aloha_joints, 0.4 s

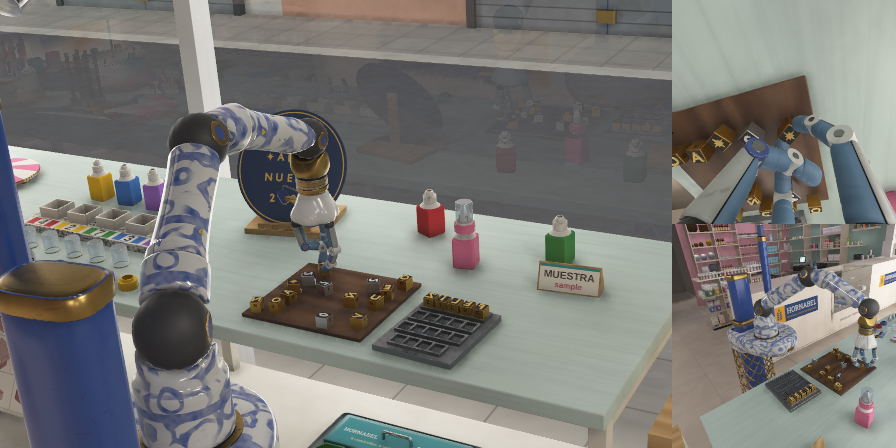R joints -23 54 -32 67 28 67 43, 643 60 34, 0 0 -100, 60 -80 0, 28, tips 0 28 103, 17 9 147, -17 7 146. Torso joints 527. Base. Camera -1085 -830 938, 83 41 -39, 41 -91 -9
[-0.394, 0.936, -0.562, 1.163, 0.488, 1.172, 0.754, 0.20, 0.000, 0.028, 0.103, 0.017, 0.009, 0.147, -0.017, 0.007, 0.146, 0.527, 0.000, 0.000, 0.000]

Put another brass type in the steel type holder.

[-0.394, 0.891, -0.585, 1.149, 0.476, 1.232, 0.764, 0.09, 0.000, 0.028, 0.102, 0.001, 0.007, 0.140, 0.000, 0.006, 0.138, 0.527, 0.000, 0.000, 0.000]
